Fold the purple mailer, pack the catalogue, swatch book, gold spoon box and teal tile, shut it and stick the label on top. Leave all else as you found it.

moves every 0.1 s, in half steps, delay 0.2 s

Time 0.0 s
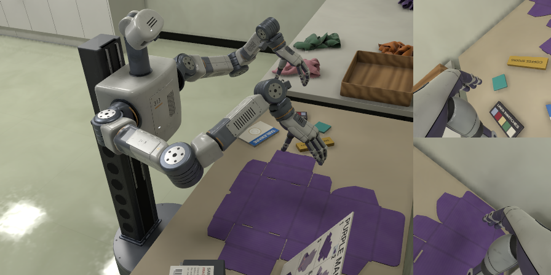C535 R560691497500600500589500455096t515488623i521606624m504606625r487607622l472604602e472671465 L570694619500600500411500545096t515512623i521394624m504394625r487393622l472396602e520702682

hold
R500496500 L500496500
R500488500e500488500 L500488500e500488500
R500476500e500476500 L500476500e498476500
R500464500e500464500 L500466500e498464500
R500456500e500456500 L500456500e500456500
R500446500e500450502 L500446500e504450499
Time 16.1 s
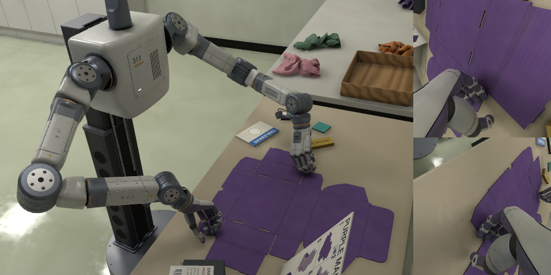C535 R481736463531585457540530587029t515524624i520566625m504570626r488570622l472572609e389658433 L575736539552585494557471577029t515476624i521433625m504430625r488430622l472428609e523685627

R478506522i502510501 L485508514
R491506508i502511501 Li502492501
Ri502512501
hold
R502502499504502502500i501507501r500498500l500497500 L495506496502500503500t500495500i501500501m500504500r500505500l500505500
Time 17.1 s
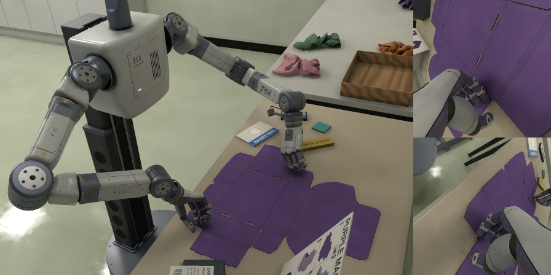C535 R477733469528589465540522589020t516532622i521566624m504567625r488568622l472569609e387656433 L566734538545589495557475578022t515471624i521435625m504434625r488435622l472433609e522686627

R595482460533504508500t498477508i500509503 L456488398500492528500t500496500i500504500m500504500r500505500l500505500
R594490458532504507500 L457496400498492529500t500496500i500504500m500504500r500505500l500505500
R594496458532504507500 L459500403497490527500t500496500i500504500m500504500r500505500l500505500
R594504458532504507500m500501500 L465508418499490526500t500496500i500504500m500504500r500505500l500505500
R590510460533504508500 L475514438499492526500t500496500i500504500m500504500r500505500l501505500
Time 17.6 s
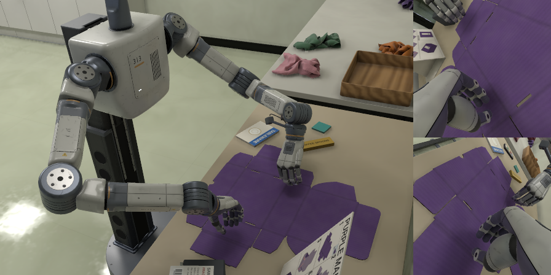C535 R501727459520598492542499591021t515530624i521566625m504566625r488568622l472569609e406659433 L554731511521598498555490583010t515466624i521441625m504440625r488442622l472440609e523687602

R571522467531504509500 L488512468t500496500i500504500m500505500r500504500
R550534475528504509500 L497512490499498505500t500496500i500505500m500505500
R524544486516504504500 L501536502t500496500m500505500l500501500
R507544496 L499564503t501490497i499505498m500502499
R503530505 L498552501t503475489i499514494m500506497
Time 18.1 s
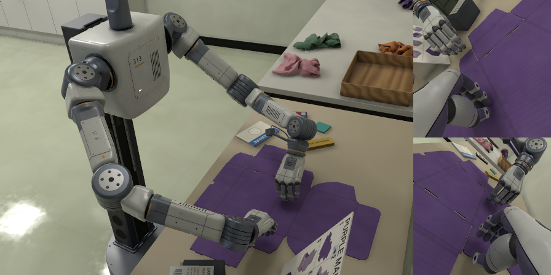C535 R521731451513597521546476586025t515527624i521567625m504567625r488568622l472569609e434668443 L548734498504600498551499586000t515460624i521447625m504447625r488449622l473447609e521685588

R509516511e507500503 L497546502t504460477i498521489m501510494
R519510512 Lt506458474i498523489m501510495
R519504512503500501500 Li497520489
R511494507513500495500
R507482500525500487500
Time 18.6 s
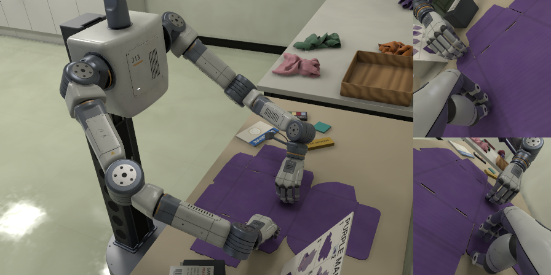C535 R523736454513597522547474585026t516526624i521567625m504567625r488568622l472569609e438670447 L548737498505600497551500586000t514455623i521452624m505451623r488449622l472447609e520686587

R508468498532500483500t499507499 Li498519490
R508458502534498482500t499510499
R514454512532498483500t499512498
R520456523529500485500t499514498 Lt508462477i498518490
R530462538525500487500t499516497 Lt508464478i498517491
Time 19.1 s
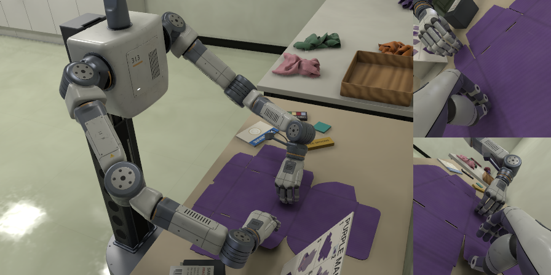C535 R523729455523589540543454578034t515518625i521567625m504567625r488568622l472569609e438672448 L548737498505600497551500586000t513455623i521453624m505451624r488449622l472447609e520686587

R536474553522498489500t499518497 Li498516491
R543496565518498491500t499517497e517516520 Lt508465479
R542514563513498495500t499505499 L503542505
R538524556511500496500t499497501
R535536551510500497500t499493502 Lt508465479
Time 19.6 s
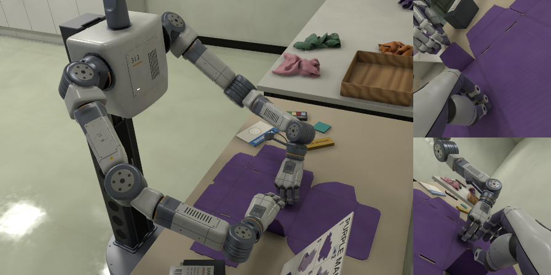C535 R529718466532577556537436567014t515538622i521567625m504567625r488568622l472569609e439675450 L548737497505600496551501586000t513454623i521454624m505450625r488449622l472447609e520686587

R531546544506500499500t499491503
R528552535t499488503
R521554524t500489503
R516550516t500491502
R510536506t501493501
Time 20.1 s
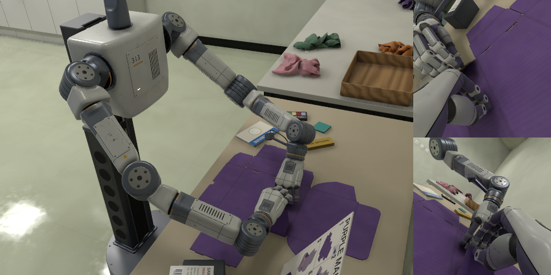C535 R537726480533572561535431563019t514533623i521567625m504567625r488568622l472569609e447680460 L548737497505600496551501586000t513454623i521454624m505450625r488449622l472447609e520686587

R508512498498500501500t501494500
R501484486491500505500
R496460477485500509500
R493446472479500512500t500499500e444472429 L501540506
R486438462476500514500t500501500e450452427 L503514505
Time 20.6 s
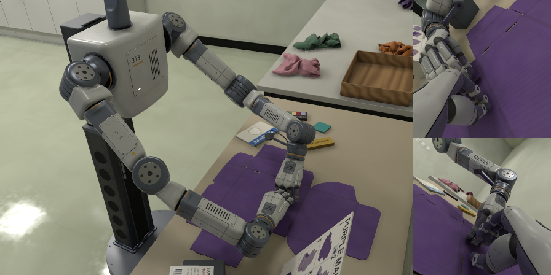C535 R538730482533574559535433565028t515524625i521567625m504567625r488568622l472569609e450680463 L548737497504600496551501586000t513454623i521454624m505450625r488449622l472447609e520686587

R477430449472500516500t500504500 L501482506
R454444462476500514500 L481464516505500504500
R428470492485500509500 L453458526505500509500t507467480
R402496512490500506500 L428472540505500513500
R393512515493500504500e397488464 L421484543505500513500
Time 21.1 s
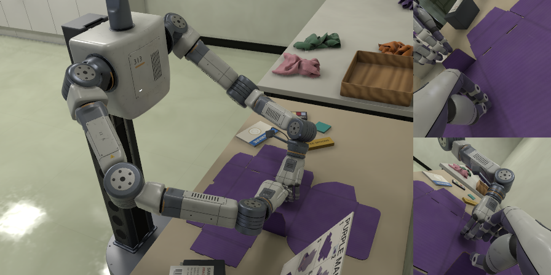C535 R532715471522588541543453578027t515525625i521567625m504567625r488568622l472569609e435669444 L547734499503600499551499586000t513453622i522451625m505449625r488449622l472447609e521686589

R392522513493500504500 L418496546508500514500
R392526513491500505500 L416498547508500514500
R390530514491500505500 L415500548508500514500t506472484i498516492m499508496
R393532515491498505500 L414502547508500514500t504479489i499512495m499506497
R394536514491498505500e417476493 L414506547508500514500t503487493i500507497m499503499
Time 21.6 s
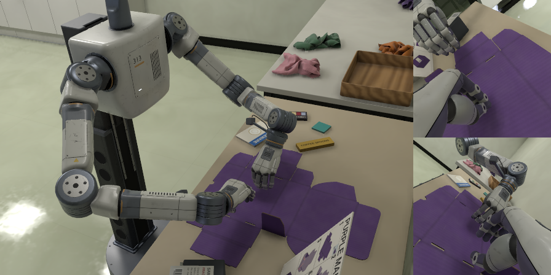C535 R504718474518593532545463581026t515526625i521567625m504567625r488568622l472569609e408666435 L526730510492600505551500586000t513453622i522451625m505449625r488449622l472447609e517693602

R399542511491500505500e425472496 L415510546508500514500t502495497i500503499m499501500
R416546511492500507500 L428516540508500514500t499504501i498496502m499500501
R440546508492500507500 L446522530506500515500t499505501m500499501
R468548505 L471546517504500511500
R489550502 L490570506
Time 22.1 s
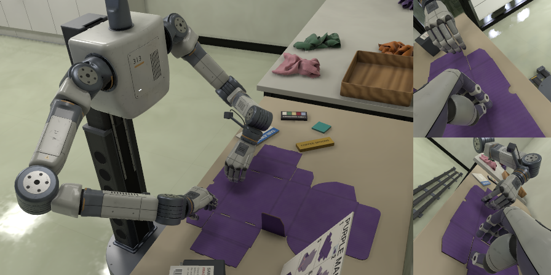C535 R477728477514596525547472584026t515526625i521567625m504567625r488568622l472569609e387660434 L503731522480597511551500586000t513451621i523452625m503448625r488449622l472447609e510700614

R504536507 L500558500
R510516513 L504548507t500502500i501498501m499496503
R517506518 Lt500502500m498494504
R521504520 L507544508t500503500i501498501
R515496514510500497500 Lm498493505
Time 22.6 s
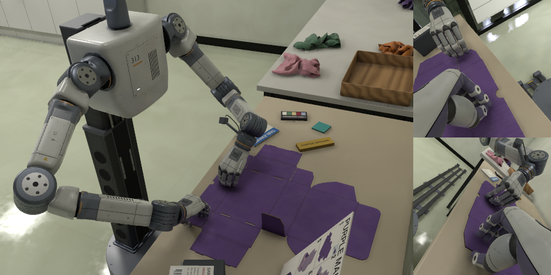C535 R473736479513597523547474584025t515527624i521567625m504567625r488568622l472569609e387663435 L499737524477597510551503586000t513454621i523451625m504453622r488454618l472447609e507701616

R509482507522498489500
R505468501532498483500t500504499 Lm498491506
R508456502535500481500t500507499 Lt500501500
R513450511534500482500t500510498e487504505 Lm497491506
R518448519530500484500t500513498 L509542511507500503500t500502499
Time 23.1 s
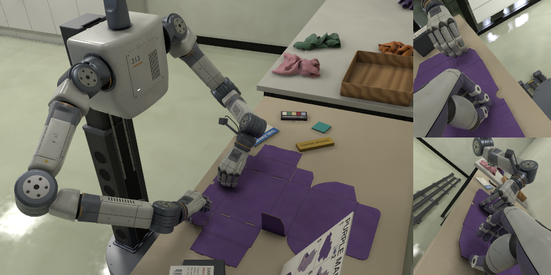C535 R475733482519592534544461581032t515520625i521567625m504567625r488568622l472569609e385665436 L498737523477597511551503586000t515456621i524450626m504455621r489456617l472447609e507702615

R528454535524500486500t501516498 Lt500502500
R535464551522500489500t501518497
R542484563518498492500t501519497
R542506571516498493500t500515497 Lm497489507
R539522563513500495500 Lt500501500
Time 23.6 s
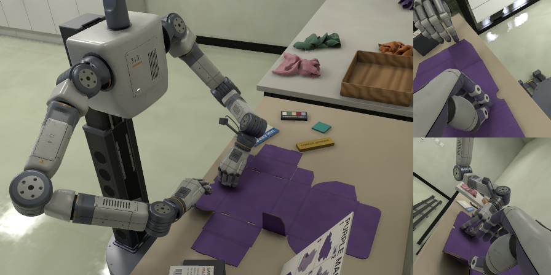C535 R478718487530580553539439570030t515523625i521567625m504567625r488568622l472569609e383666437 L499738524477597511551502586000t515458620i524451625m504456620r489457616l472447609e507701616

R535532556511500496500t501494502e527560530
R532542546508500498500t501490503
R528546539t501487504
R525548530t500489503
R518550522t500491502
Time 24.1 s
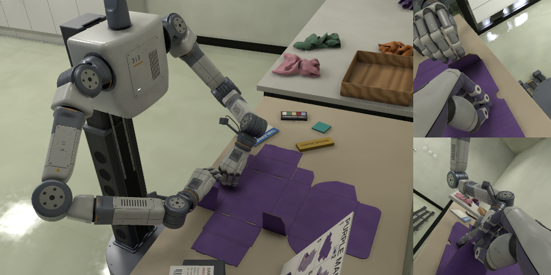C535 R487723504533572561535431563015t515537622i521567625m504567625r488568622l472569609e391679444 L499738524477597511551502586000t515458620i524451625m504456620r489457616l472447609e507702615

R511538510t500492502 L505540509
R505514501t500494501
R498474485490500506500
R492436470475500513500e490422443
R484414454468500517500e485392432
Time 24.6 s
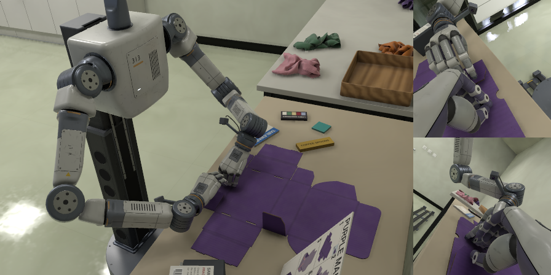C535 R490732509533572561535431563024t516528625i521567625m504567625r488568622l472569609e395686448 L499738524477597511551502586000t515458620i524451625m504456620r489457616l472447609e507702615

R477416446467500519500t499501500 Lt501501500m496489507
R483446459479500515500t499503499
R495478480
Lt500501500
R506504499500500500500t500501500
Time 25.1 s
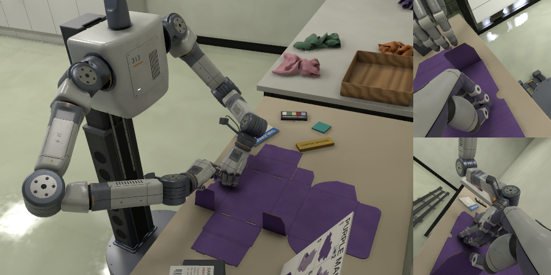C535 R484715498523588541542453577028t515524625i521567625m504567625r488568622l472569609e391664435 L499738524477597511551502586000t515458620i524451625m503456620r489457616l472447609e507702615

hold
Li500499500
R505502497
hold
hold
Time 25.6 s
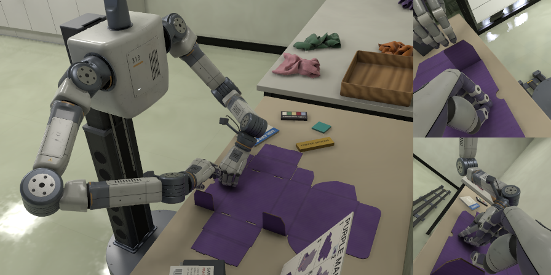C535 R484714498523588541542453578026t515527624i521567625m504567625r488568622l472569609e391664435 L499738524477597511551502586000t515458619i524451625m503456620r489457616l472447609e507702615

R509504495
R510504494
Li499500500
hold
hold
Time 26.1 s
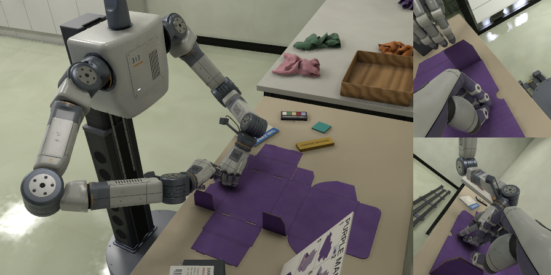C535 R484714497523588541542453578025t515527624i521567625m504567625r488568622l472569609e391664435 L499738524477597511551502586000t515458619i524450625m503456620r489458616l472447609e507702615

R497502464498500504500 L505506509
R490502429491500505500 L510474506t500501501i499501500m497489507
R485508404490500506500 L530458492502500499500
R479518401490500506500 L550458475497500495500t502486494i499509496m500501499
R475530399490500506500e488480495 L554486473495500491500t505471485i498517492m500507496
R478538397488500507500 L550514478495500491500t500511502i499498501m499499501
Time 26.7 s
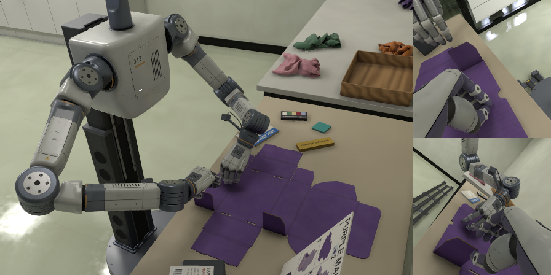C535 R483715485520591537544458580025t515527624i521567625m504567625r488568622l472569609e388661434 L502733524477597513551501586000t515459620i523450626m501445627r488449622l472447609e509700615

R481546402488500507500 L530520487t501515503i501498501
R481552409488500507500 Lt504514503i506499501
R484554430490500506500 L500502500t502508502
R490552455489500504500 L498508501t500504502i499500500m500499500
R497552479 L500538500t500502502
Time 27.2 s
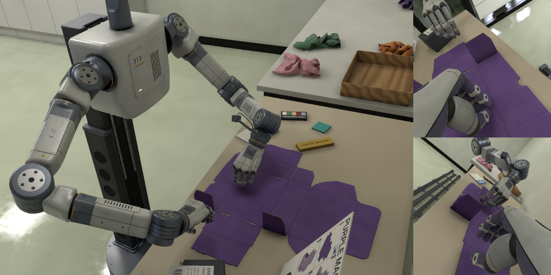C535 R477725459515595528546469583025t515527624i521567625m504567625r488568622l472569609e387659434 L512733519482598510551501586004t514466621i523449626m500445628r488449622l472447609e512698610

R500548496497500502500 L500566500t500500501
R505532509 L501554502i500501500
R512512516 L504546511t502490497i499508497m498498503
R518508522e506500499 Lt503474490i498516493m499502501
R519504521503500501500 L507544512507500503500t506461480i497522488m500506498
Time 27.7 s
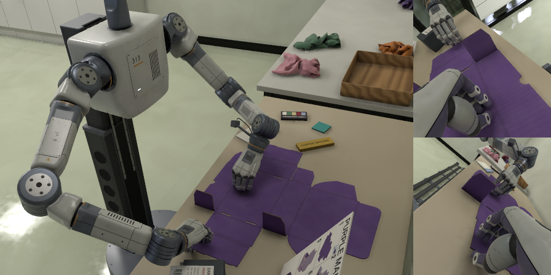C535 R475736453513596523547474584025t515527624i521567625m504567625r488568622l472569609e390663435 L511737517483598507552502586004t515469623i522449626m502451623r488452620l472447609e511699610

R513492513513500495500 Lt505468483m500506499
R506480506523500488500t500501500 Lm501505499
R505464501532500483500 Lt507472484m501505498
R508452505534500482500t501507499 Lt507471484
R515448517532500483500t501509499 Lm501505498
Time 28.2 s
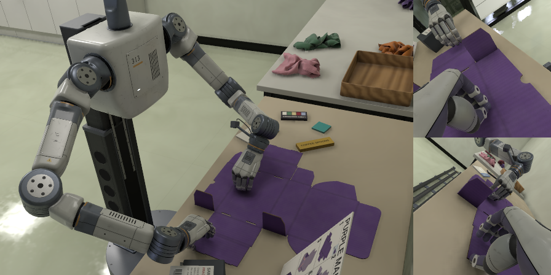C535 R477734457517594530546466582031t514521625i521567625m504567625r488568622l472569609e390664435 L511738517484598507552503585000t513457620i520454624m503454622r489454619l472447609e511699609

R521450527529500485500t501512498
R530458543522500489500t502514498 Lt506478488i499515492m501503499
R536468553515498494500t501516497 L501540513t504485493i499509495m500500501
R538486564513498495500t501519497 Lt503493497i500505498m500498503
R538504564511498496500t500519497 Lt502501499i501500500m500496503
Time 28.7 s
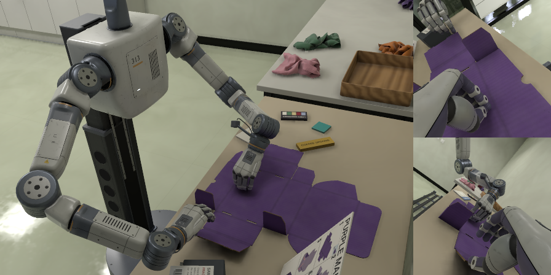C535 R479721461529582550540442571035t515517625i521567625m504567625r488568622l472569609e388666436 L512738518484598507552502586000t513457620i521454624m503455621r489455618l472447609e511699610

R517502513501500502500 Lt501509502i501495502m499493505
R493484460488500507500t501496502 Li501495502
R487482454488500507500t500492502 Lt500506501
R495492480495500503500t499490502
Lt502488496i500503499m499497503
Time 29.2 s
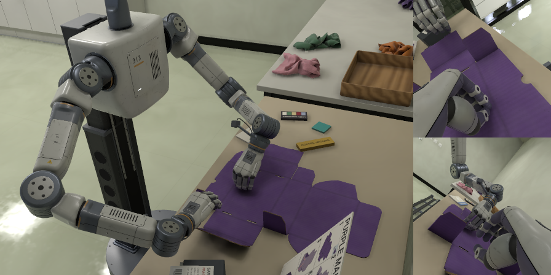C535 R483717466528581551539442571014t516538622i521567625m504567625r488568622l472569609e389666436 L512738518484598507552502586000t514463621i522454624m504455621r489455618l472447609e511699610

R506502499t499494501 Lt504472488i499511494m500502500
Lt506465481i498516490m500504498
Lt506468482
Li502517490
R504504500 Lt508470484m501505499
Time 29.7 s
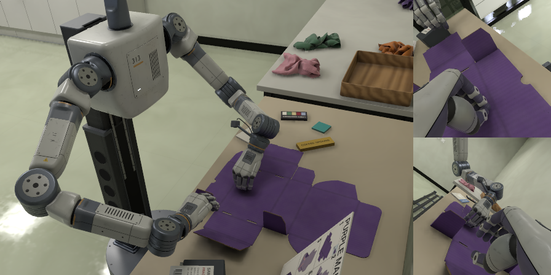C535 R482715464528583549540444573025t515527624i521567625m504567625r488568622l472569609e388664436 L511738518484598508552502585000t512460620i518455623m503455621r489455618l472447609e511699610

Li500517491
hold
Lt507474486i500515492m501504499
Lt505481490i500511494m501502500
R509484499497500502500t500505500i500495500m500495500r500495500l500495500 L514528515504500502500t504485491i501507496m500499501r499492504l500499500
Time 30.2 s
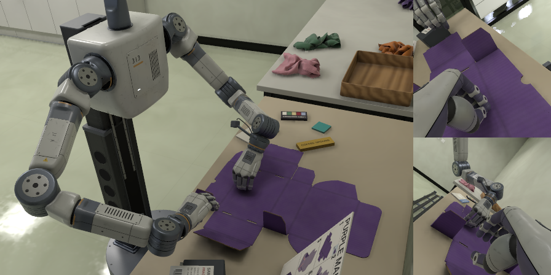C535 R482716464528583549540444573025t515527624i521567625m504567625r488568622l472569609e388664436 L511738518484598507552502586000t512457620i520455623m503455621r489455618l472447609e511699610

R517452501491500505500 L536508521499498503500t503498498i502494501m499491504r499487504l499493501
R537428508485500506500i500494500m500495500r500495500l500495500 L565490527494496501500t501514502i502486502m498483504r499484503l499490500
R563428521484500507500t500504500i500494500m500495500r500495500l500495500 L585478529489496502500t500521505i501478504m499482504r498481503l500489500
R582442533484500507500t500504500i500494500m500495500r500495500l500495500 L592472529487498501500t500519504i502483503m499486502r500487501
R592462538483500507500t500504500i500494500m500495500r500495500l500495500 L594472528488498500500t500509502i500489501m500492501r500494500l501493500
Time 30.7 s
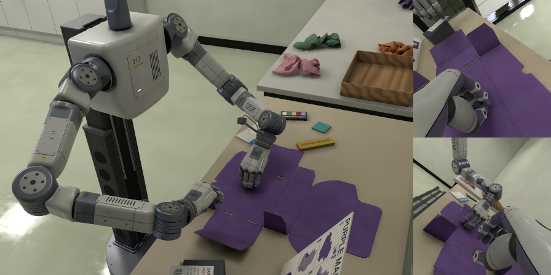C535 R487705465525587542542451577015t515531624i521561626m504562625r488562622l472564609e389661434 L520736521484599504551505586003t514461620i523446625m502443625r488442622l472440610e512698613

R598482540482500506500t500504500i500494500m500494500r500494500l500495500e600500501 L595476527487498498500i498497499m501497500
R603500541482500506500t500504500i500494500m500495500r500495500l500495500e607500508 L598482528487498498500t501500501
R602514542482500506500t500504500m500494500r500494500l500495500e610502516 L599488530487498498500t501499501m502500499
R600524543484500507500t500504500i500497499l500496500e609504526 L596490529489498497500i499501500l500499500
R594534542482500506500t500505500e608504533 L596494529489498497500m501501500
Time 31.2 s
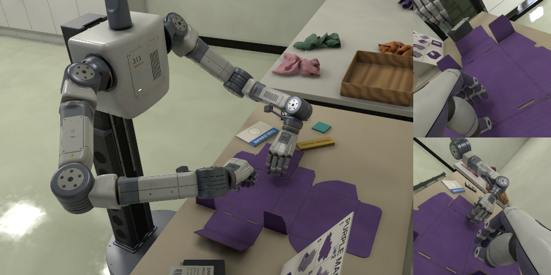C535 R512699474518594528544466583001t515537624i521553626m504554626r488554622l472556609e412660434 L545730528485599492549514586029t514475623i522432626m502432626r487433622l473431609e519691616

R592544541482500506500t500501499i500498499e602506542 L596500529487498498500
R585556538482500506500t501511496i499493498m500497498e596508548 L584510524487498498500t500499500i500501499m500501500
R580568534482500506500t503525488i498485494m501493496e591510555 L565520520489496497500
R568580529482500506500t504530485i498483492m501492495e580514560 L542522512491498496500
R555590526482500506500t503520491i500487494m500495497e566518561 L517512506t501499501
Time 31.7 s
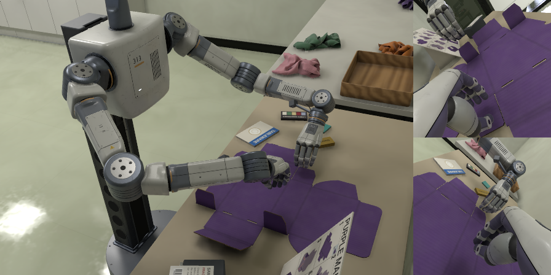C535 R536710484512598513546483587000t515542624i521551626m504550625r488551622l472553609e440661443 L569730535486597481548524585026t514474624i521433626m504433626r487433622l473431609e526684611

R536590518482500506500t503510496i503492497m499498499e553520554
R521580511482500506500t501500499i500497499m499500500e538518545
R509572504488500503500t501498500i500498499e523520535 L500512500
R503580501494500501500e514530536 L500532500
R499570498e508528530 L497534495
